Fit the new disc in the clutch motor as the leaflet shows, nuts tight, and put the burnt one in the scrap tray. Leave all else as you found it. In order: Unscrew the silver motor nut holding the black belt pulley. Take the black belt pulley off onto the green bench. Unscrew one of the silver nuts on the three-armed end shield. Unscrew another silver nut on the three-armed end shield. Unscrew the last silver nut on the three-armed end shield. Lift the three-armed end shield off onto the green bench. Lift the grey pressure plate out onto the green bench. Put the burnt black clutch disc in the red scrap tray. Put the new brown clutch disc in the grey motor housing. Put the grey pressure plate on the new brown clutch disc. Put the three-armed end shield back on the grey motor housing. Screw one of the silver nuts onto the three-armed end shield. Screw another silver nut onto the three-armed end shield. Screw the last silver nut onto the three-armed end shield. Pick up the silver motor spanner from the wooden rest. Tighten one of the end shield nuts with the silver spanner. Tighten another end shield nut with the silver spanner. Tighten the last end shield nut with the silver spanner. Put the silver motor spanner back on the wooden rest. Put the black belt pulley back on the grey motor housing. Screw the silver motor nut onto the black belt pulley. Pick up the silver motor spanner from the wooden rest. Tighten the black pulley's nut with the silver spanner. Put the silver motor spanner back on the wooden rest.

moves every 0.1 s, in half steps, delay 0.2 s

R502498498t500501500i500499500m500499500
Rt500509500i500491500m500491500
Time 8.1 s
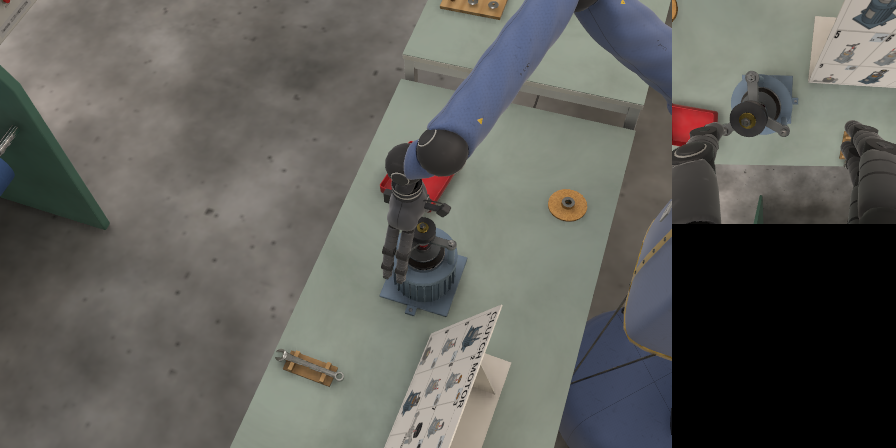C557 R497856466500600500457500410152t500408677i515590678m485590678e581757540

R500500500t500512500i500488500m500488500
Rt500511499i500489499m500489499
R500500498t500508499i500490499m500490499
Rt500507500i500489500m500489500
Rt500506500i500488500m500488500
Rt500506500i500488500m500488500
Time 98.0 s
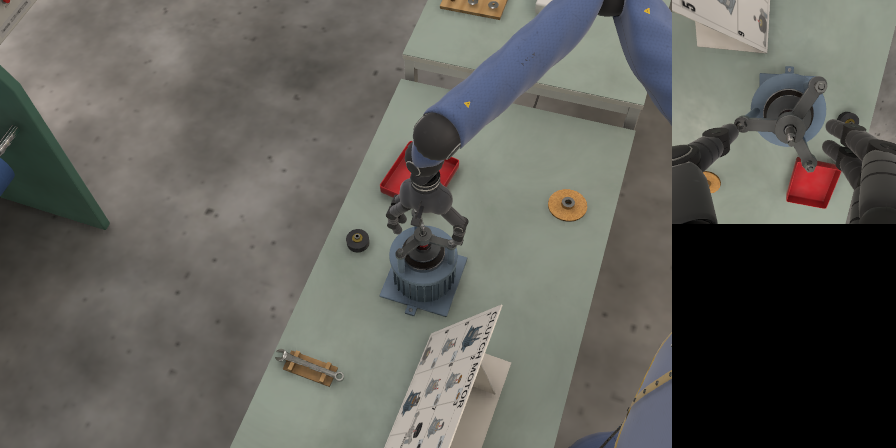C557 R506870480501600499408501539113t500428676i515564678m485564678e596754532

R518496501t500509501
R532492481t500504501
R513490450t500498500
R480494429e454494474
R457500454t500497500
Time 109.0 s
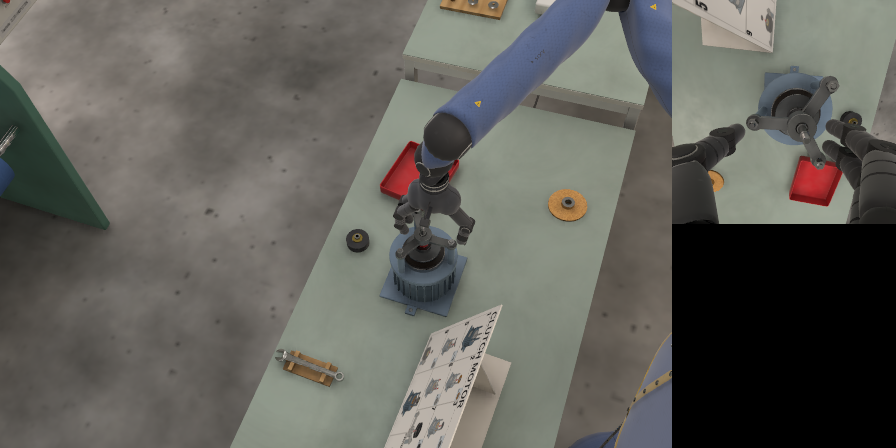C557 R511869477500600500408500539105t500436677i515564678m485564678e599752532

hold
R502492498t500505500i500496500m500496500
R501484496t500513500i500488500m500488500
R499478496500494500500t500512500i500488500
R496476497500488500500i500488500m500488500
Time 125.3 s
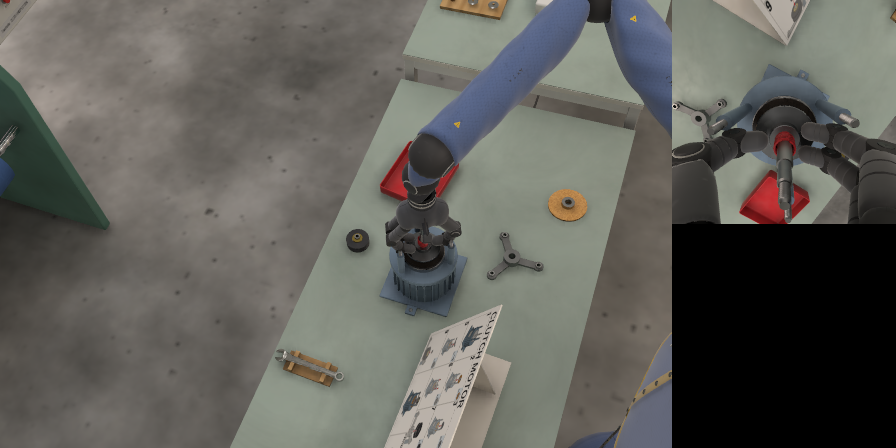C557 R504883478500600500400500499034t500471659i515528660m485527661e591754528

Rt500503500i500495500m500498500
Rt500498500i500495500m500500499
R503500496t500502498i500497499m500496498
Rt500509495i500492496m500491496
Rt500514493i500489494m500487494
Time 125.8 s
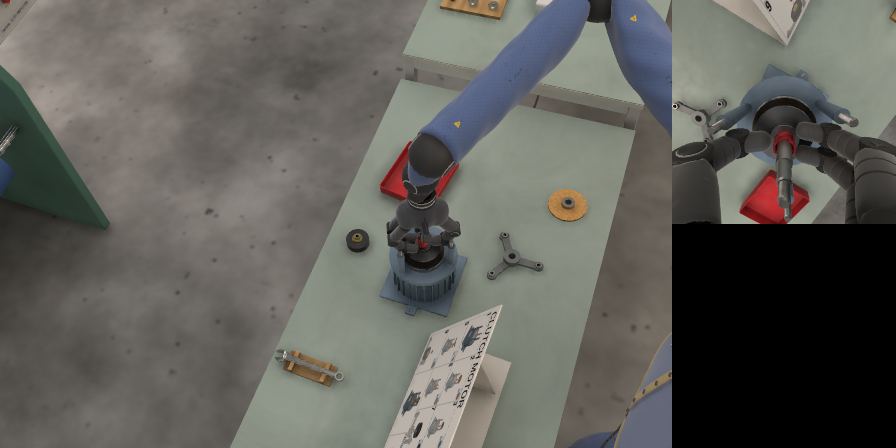C557 R504883478500600500400500499027t500473659i515523661m485524661e591754528

Rt500515493i500488494m500486494
Rt500516492i500486493m500485493
Rt500517491i500486492m500484492
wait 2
R500494498
R500486498
R501472496
R503458496
R502450498
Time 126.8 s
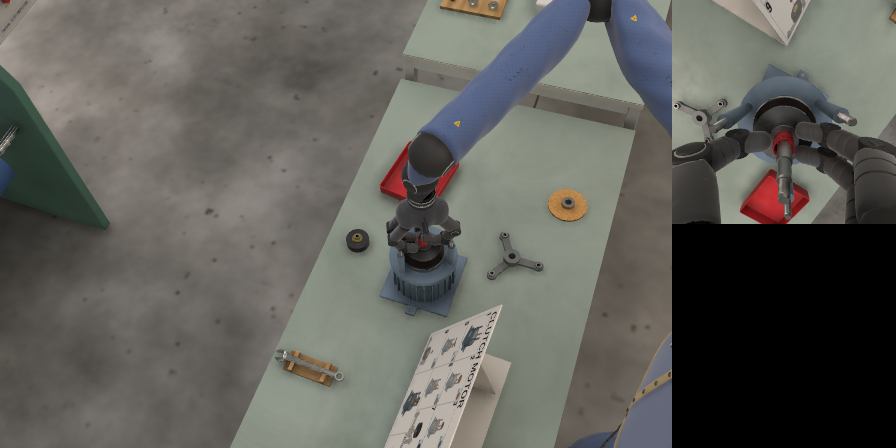C557 R504882478500600500400500499027t500474659i515522660m485524660e591754528

R501446496e514472492
R501444496e512470490
R501444496e514474492
R500444498e513476494
R502446498e513476494
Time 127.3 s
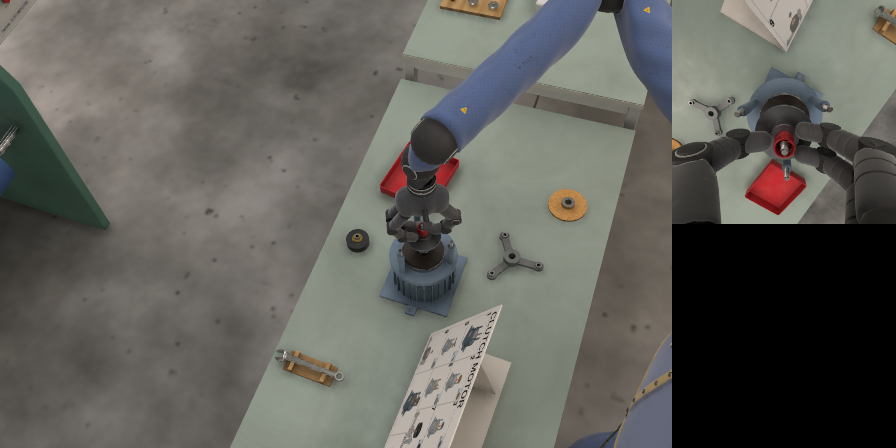C557 R504869478500600500400500499026t500474659i515522660m485523660e595747527

R504446503t500515491i500487493m500486494e517478495
R508452510t500517490i500486492m500485493e522484500
R522466526e534490512
R537480545e549496523
R546492561e558506531
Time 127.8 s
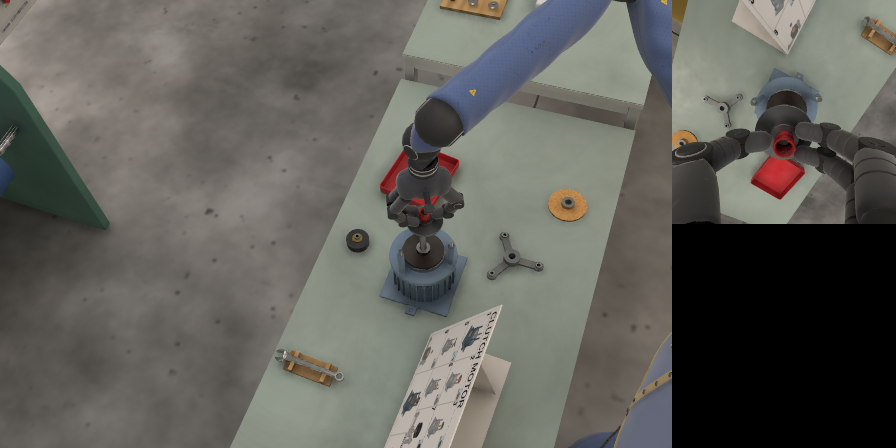C557 R506856480500600500400500499026t500474659i515522660m485523660e600740525

R549498566e561512533
R546508561e555516532
R542518552e546520528
R537528545e536524527
R532534538e530526526
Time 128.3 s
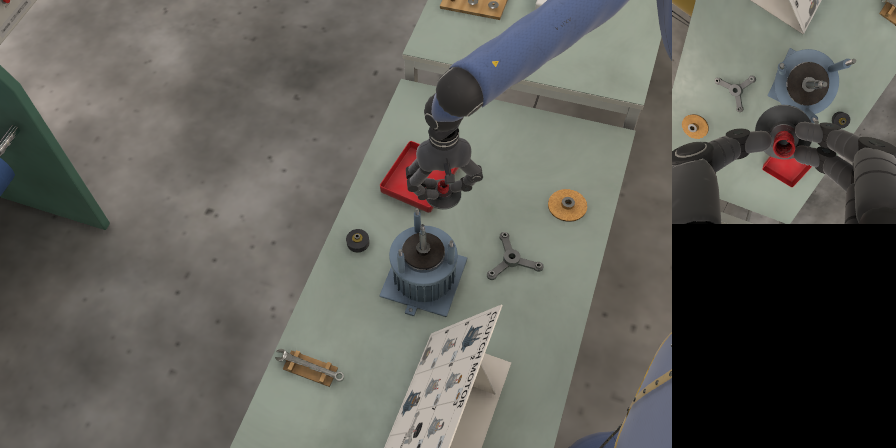C557 R518857497500600499400500499026t500474659i515522660m485523660e616741533

R525540531e520528522
R520542524e515530521
R517542519e509530518
R516542515e505530517
R514544513e505530517
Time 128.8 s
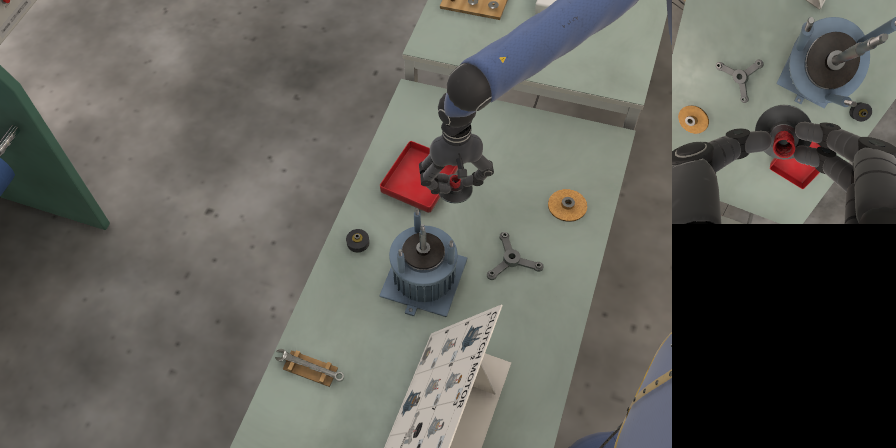C557 R525869507500600499400500499026t500474659i515522660m485523660e623747539

R512544512e505528515
R512544512e503532515
R514544515e505532515
R514542515
R512544512e508546522
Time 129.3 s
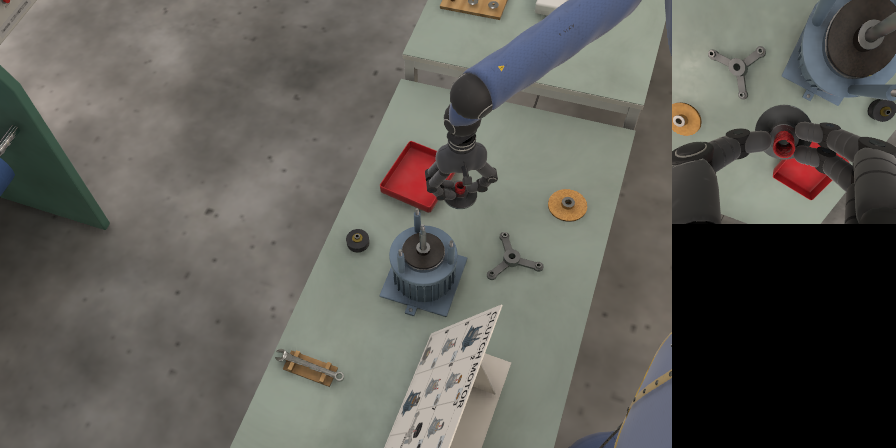C557 R529882512500600500400500499026t500474659i515522660m485523660e624755543

R510544510e509562528
R508546510
R509546508
R508544503
R506544503
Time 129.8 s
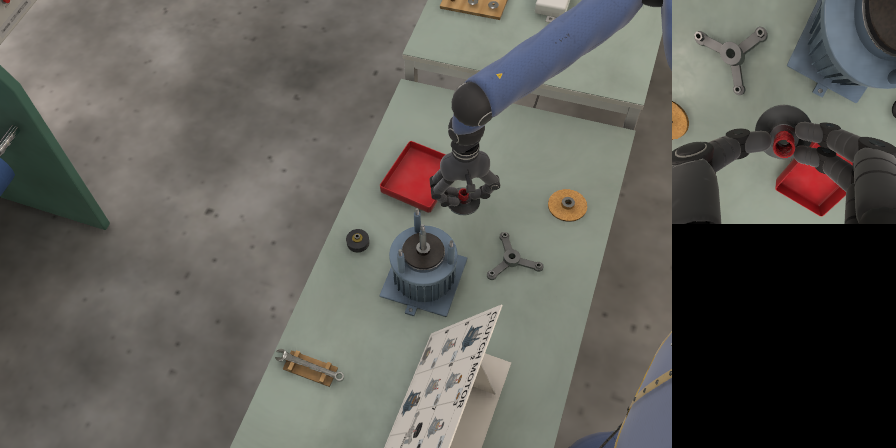C557 R531896516500600500400500499026t500474659i515522660m485523660e625766548

R506544503
R505544505
R505544505e502544513
R506544503e505556515
R506540501m500486494
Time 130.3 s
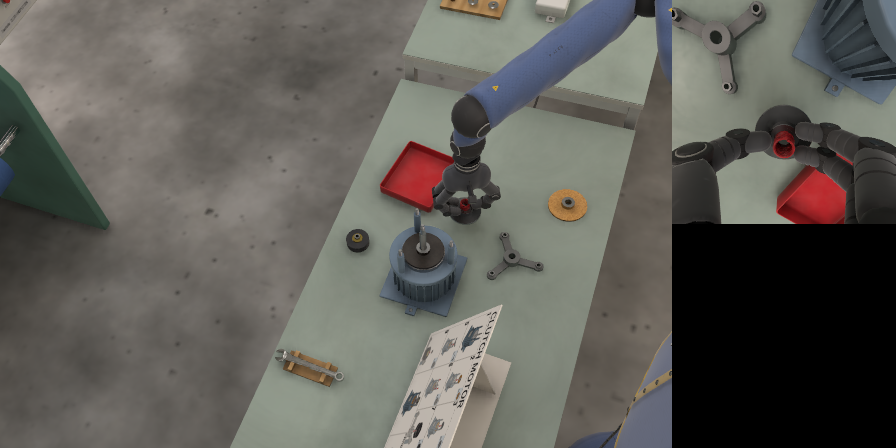C557 R533909517501600500400501499026t500474659i515522660m485523660e624775550

R502532498
R500522498
R500512498
R500504498
hold
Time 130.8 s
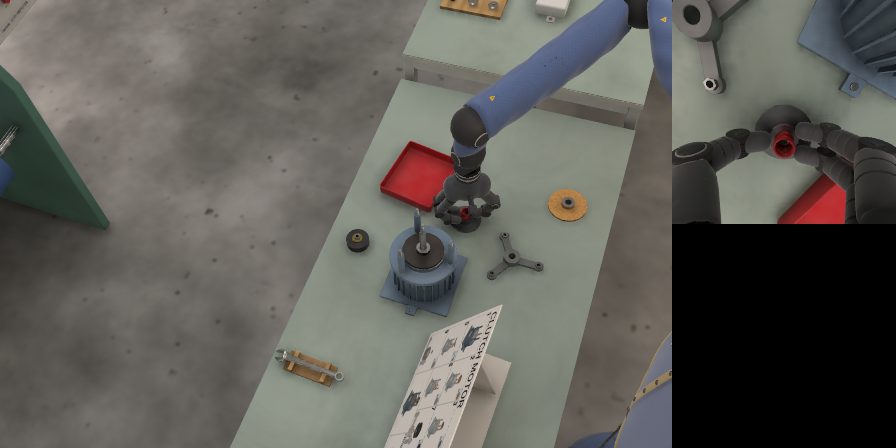C557 R533919518501600500400501499026t500474659i515522660m485523660e623784552

hold
R500502498t500509495i500492496m500493497
Rt500500501i500499500m500499500
Rt500498500i500502500m500502500
Rt500497500i500503500m500503500
Rt500496500i500505500m500505500
Rt500493501i500508500m500507500
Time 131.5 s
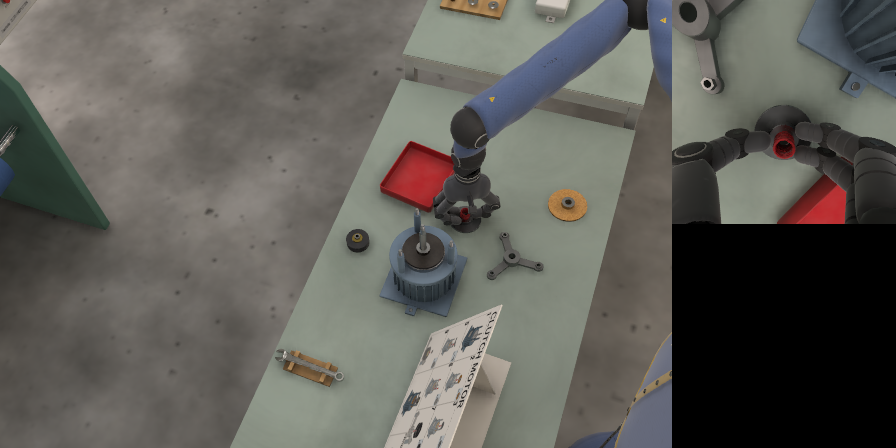C557 R533920518500600500400500499028t500473659i515523660m485523660e623785552

Rt500496500i500506500
hold
Rt500500499
Rt500501500
Rt500501500
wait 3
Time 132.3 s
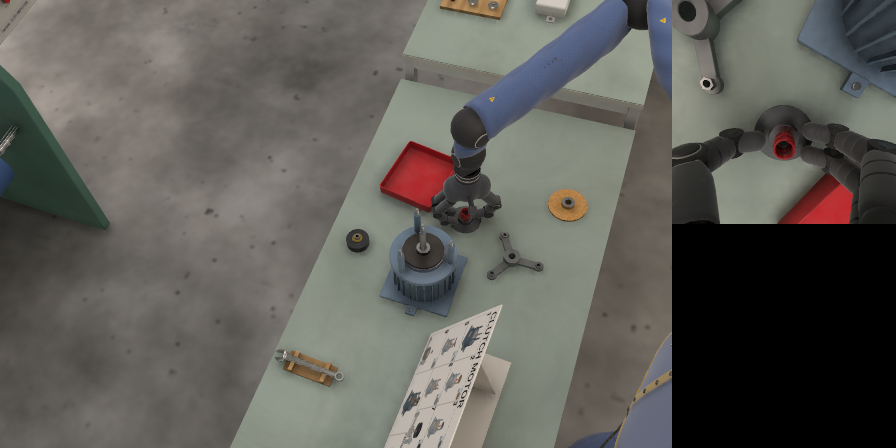C557 R533920518500600500400500499040t500468659i515531660m485531660e623785553

R501478496
R501452496
R497418493e515458495
R492390486e514444490
R486374477e507438485
R481370470e499436482
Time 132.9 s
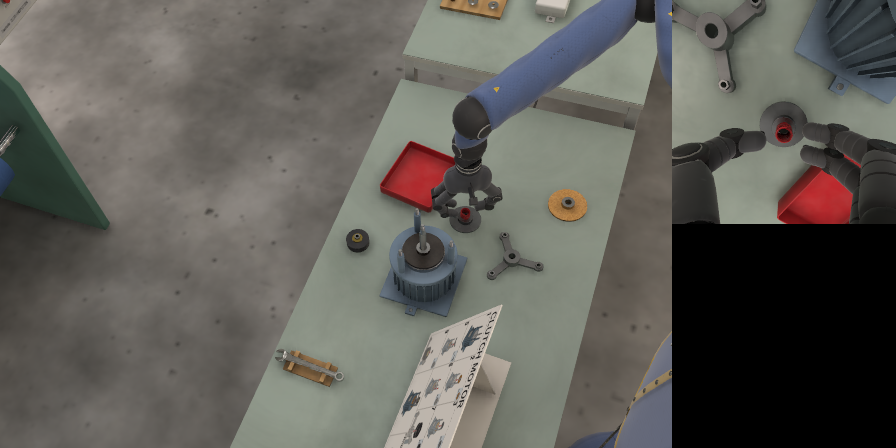C557 R533908518500600500400500499040t500468659i515531660m485531660e626780552

R476370465e492432476
R472372461e485434473
R466378451e473440469
R458390442e460436462
R445414423e441420445
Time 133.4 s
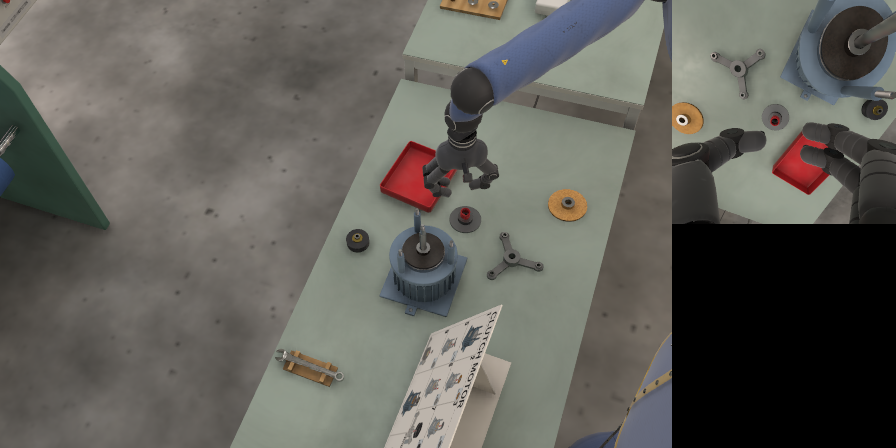C557 R527873509499600500400499499040t500468659i515531660m485531660e626762546

R435438409e425412430
R432466403e417430428
R434484405e419464443
R450496428e437492464
R468498454
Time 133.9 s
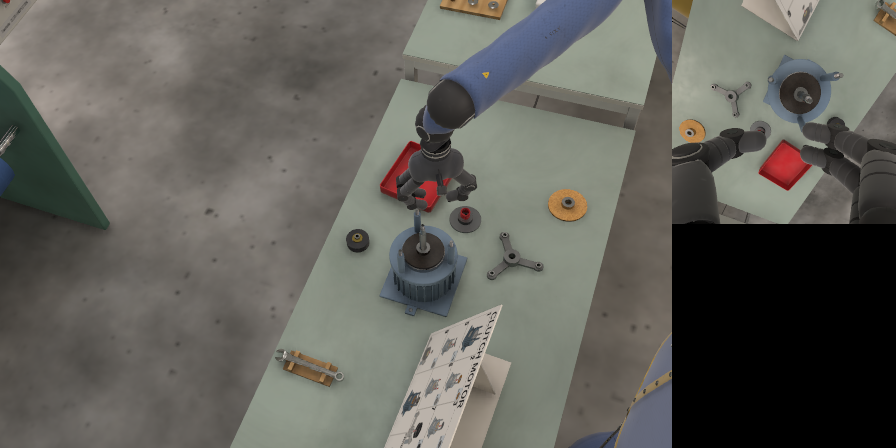C557 R511856487501600500400501499040t500468659i515531660m485531660e609741530

R488498478
R498498489
hold
hold
R499512496
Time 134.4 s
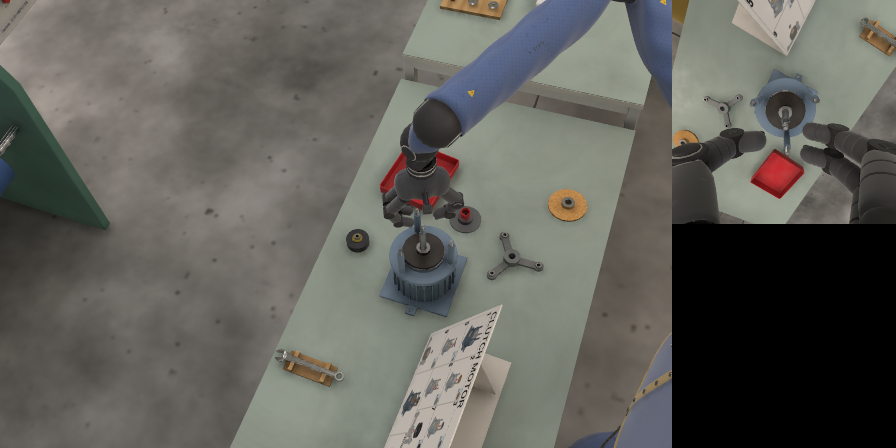C557 R505856479500600500400500499040t500468659i515531660m485531660e599739524

R498532498
R500560498
R501580496e477546516
R501592496e473550515
R501590496e473554515
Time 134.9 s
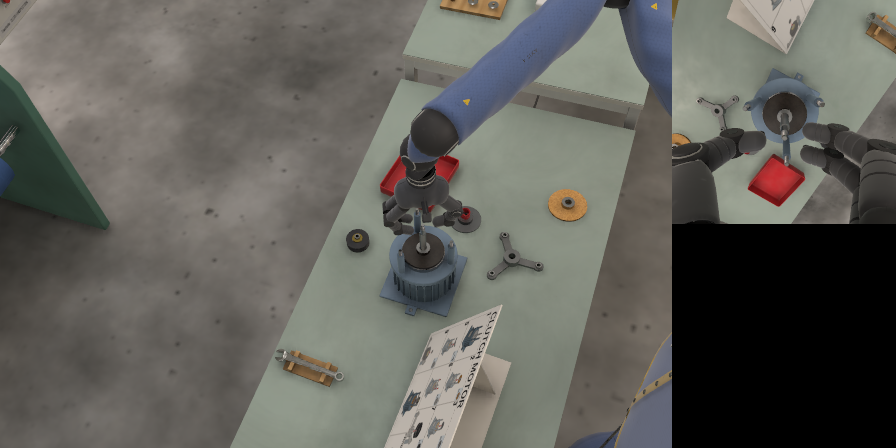C557 R504866479501600500400501499040t500468659i515531660m485531660e596744526

R501576494e479550515
R501556496e484540511
R501532496e490526508
R501516496e497514506
hold
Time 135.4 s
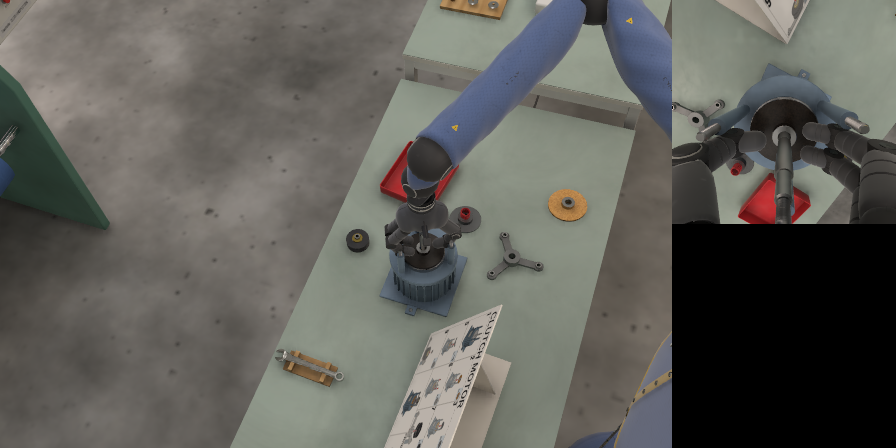C557 R504887478501600500400501499040t500468659i515531660m485531660e590755528

hold
R500496498
hold
Rt500504500i500496500m500495500
Rt500505500i500495500
Rt500505500i500495500m500495500
Rt500503500i500495500m500495500
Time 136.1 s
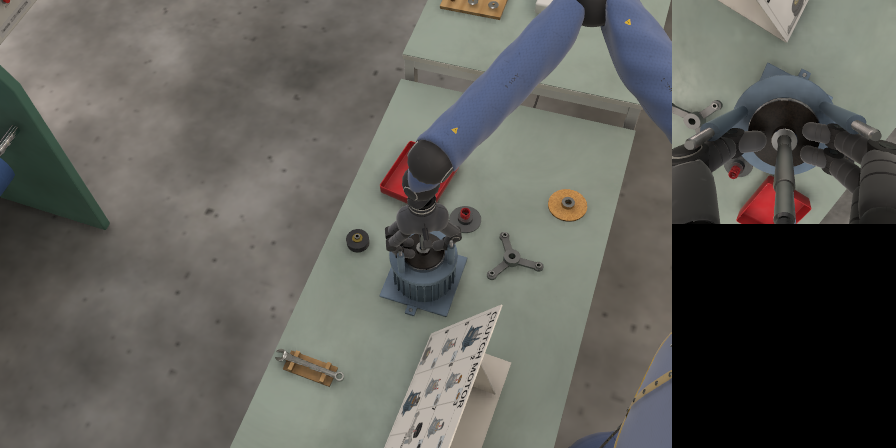C557 R504888478500600500400500499039t500469659i515530660m485530660e589757529

Rt500502500i500495500m500495500
Rt500502500i500495500m500495500
Rt500503500i500495500m500495500
Rt500504500i500495500m500495500
Rt500499500i500495500m500500499
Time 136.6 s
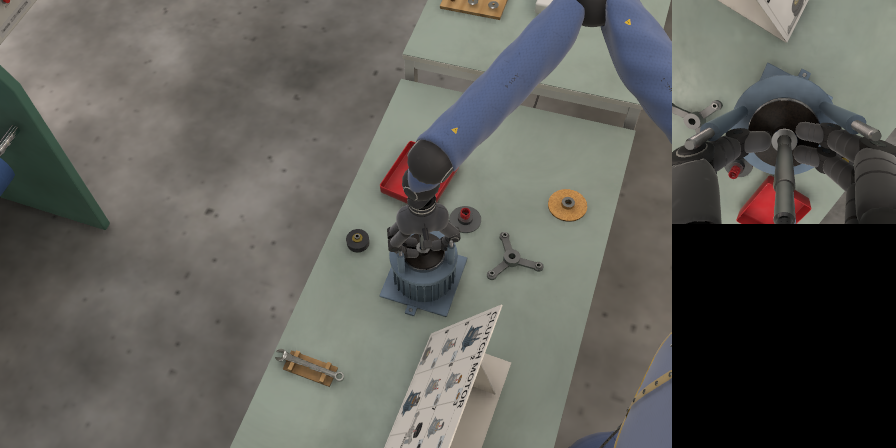C557 R504888478500600500400500499026t500474659i515522660m485522660e589757529

Ri500498499m500500499
Rt500506496i500495497m500494497
Rt500513494i500492495m500490496
Rt500511495m500490496
Rt500512494i500490495m500488495
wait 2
R500492498
R500482498
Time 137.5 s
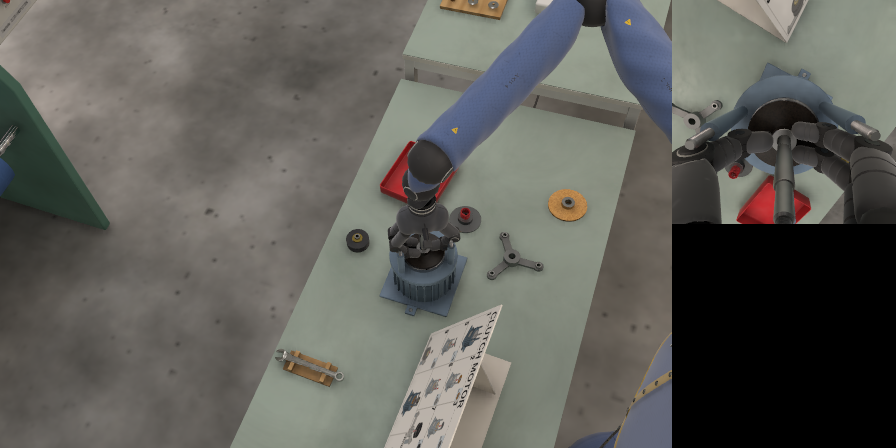C557 R504888478500600500400500499021t500476658i515518660m485521660e589757529

R500462498
R500442498
R500424498e522460492
R502414498t500513493i500489494m500486493e524454488
R500408498t500512494m500487493e524454488
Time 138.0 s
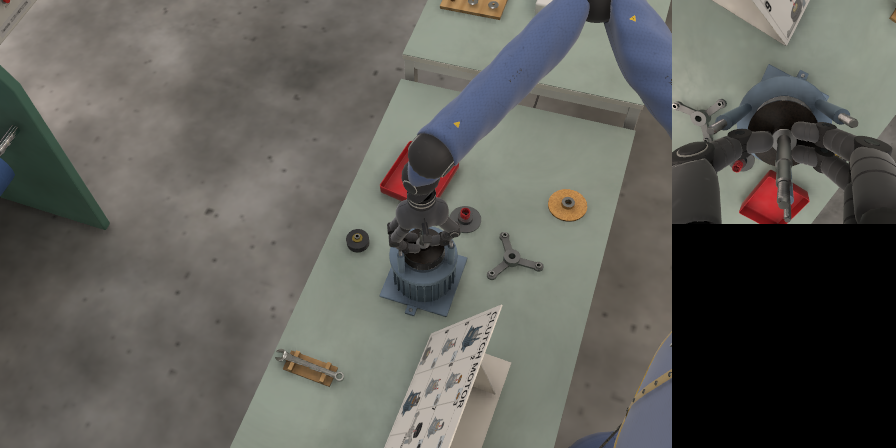C557 R504881478500600500400500499021t500476658i515518660m485521661e591753528

R501412504i500490494e526460490
R502428525i500490495e529468497
R503446549e532482504
R504472582t500514493i500489495m500486493e536496517
R504494604t500515492i500488494m500485492e534510524
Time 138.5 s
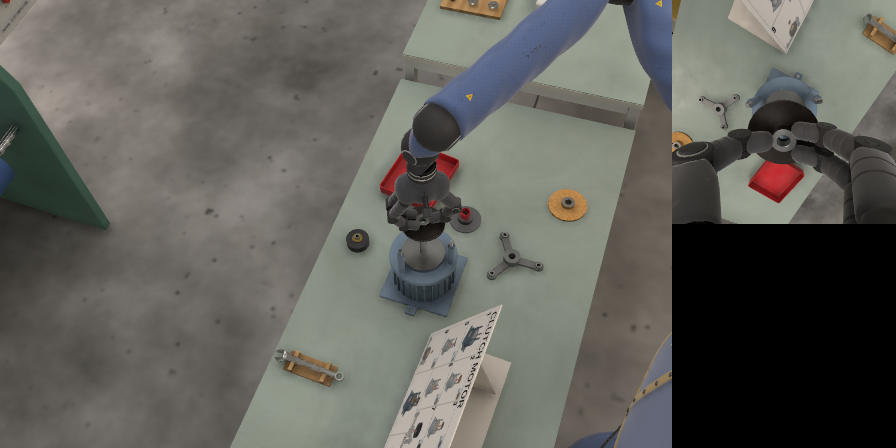C557 R505859481500600500400500499020t500476659i515518660m485520661e599741526

R506516605t500517491i500486493m500484491e528522527
R507534597e520530526
R505548586e512536526
R504558580e505542527
R505566574e502544525
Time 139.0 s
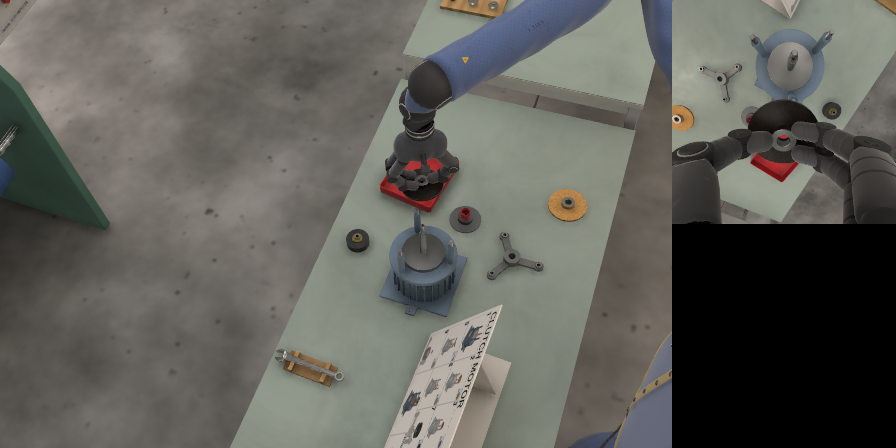C557 R506860507500600499400500499020t500476659i515518660m485520661e608743531

R506570570e500548524
R504570568
R504570570e504574535
R504570568e504576533
R506570568e500562524
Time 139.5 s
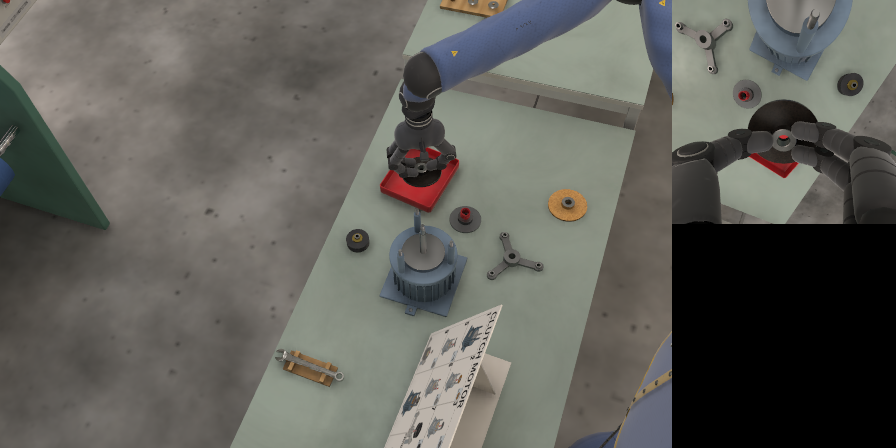C557 R507878528501600499400501499020t500476659i515518660m485520661e609755538

R503564565e502566525
R502558559e502572525
R504546543
R503526527
R501508508
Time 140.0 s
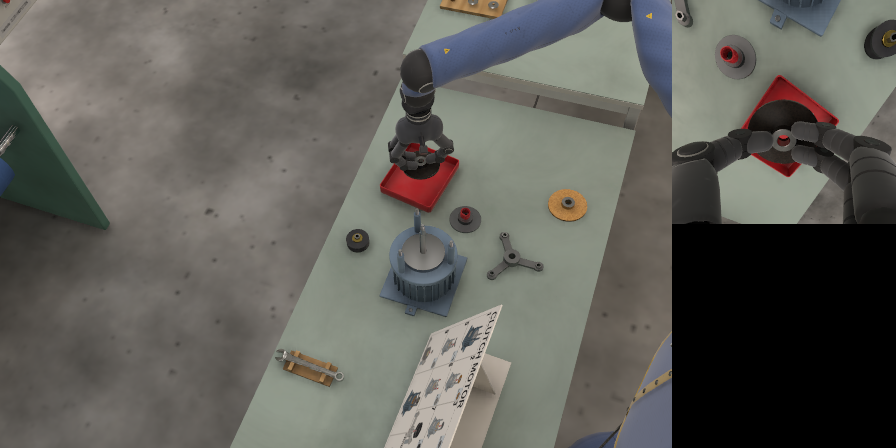C557 R508897547501600499400501499020t500476659i515518660m485520661e610773545

R500498500
hold
hold
R500508498
R498520498
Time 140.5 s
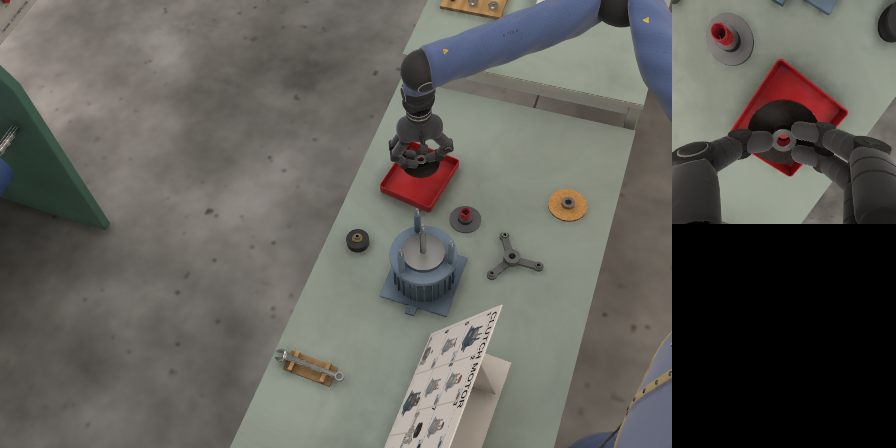C557 R508901551500600500400500499020t500476659i515518660m485520661e610776546

R498538498m500483490
R498550498
R500552498
R501546496
R500534498e497544508
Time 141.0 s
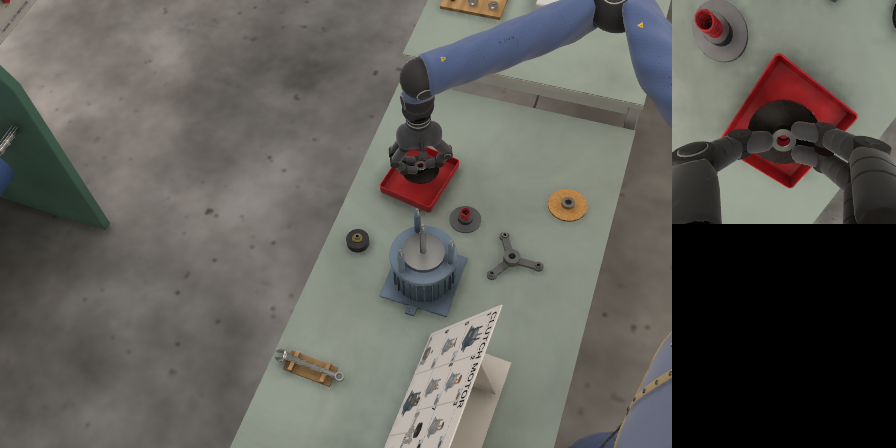C557 R507910551501600500400501499020t500476659i515518660m485520661e608781547

R500522498e501542508
R502512498
R501504496
hold
hold
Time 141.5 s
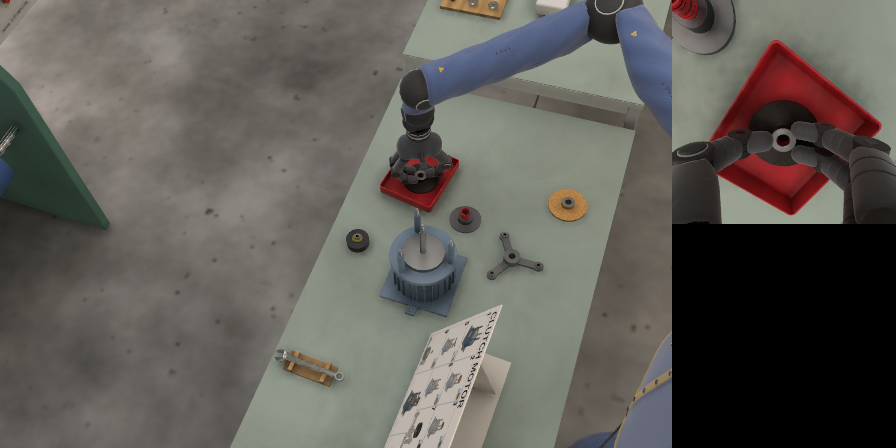C557 R508919551500600500400500499020t500476659i515517661m485520660e607789548

R501502496t500509496i500493497m500491496
Rt500501500i500499500m500499500
Rt500498500i500502500m500501500
Rt500497500i500503500m500503500
Rt500495500i500505500m500505500
Rt500492501i500511500m500508500
Rt500491500i500511499m500508500
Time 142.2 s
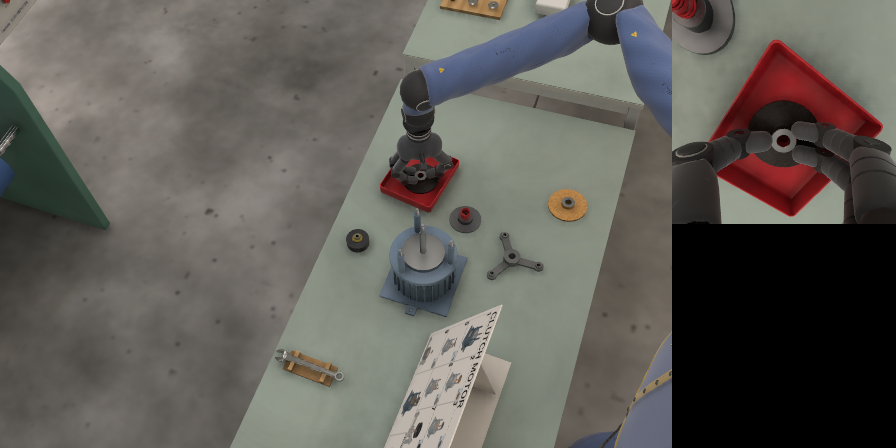C557 R508919551500600500400500499023t500474659i515518661m485521660e607790548

Rt500496500
Rt500500499
hold
hold
hold
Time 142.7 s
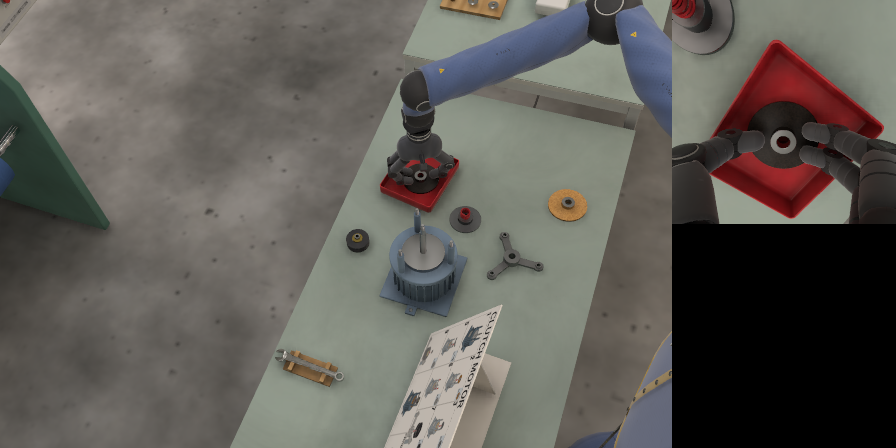C557 R508919551500600500400500499041t500467659i515530660m485530660e607790548

R501478496
R507460495
R526446490
R554446483e554474514
R584458474e580478520
R608474466e597488523
